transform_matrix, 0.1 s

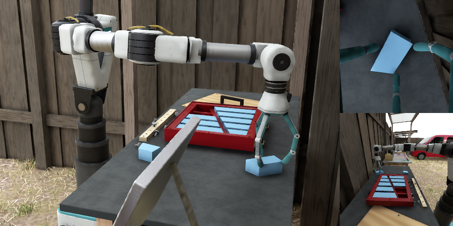R 776 -301 45, -1 0 -100, 63 -78 -1, 75, tips 0 -44 200, 38 22 199, -38 22 199. Base. Camera 883 -1421 521, -33 90 -30, 94 35 0
matrix: 0.780 0.626 -0.008 0.776 0.626 -0.780 0.000 -0.301 -0.006 -0.005 -1.000 0.045; gripper: 0.075; thumb: 0.000 -0.044 0.200; index: 0.038 0.022 0.199; middle: -0.038 0.022 0.199
base: 0.000 0.000 0.000

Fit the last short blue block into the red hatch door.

matrix: 0.780 0.626 -0.005 0.776 0.626 -0.780 0.000 -0.301 -0.004 -0.003 -1.000 0.036; gripper: 0.076
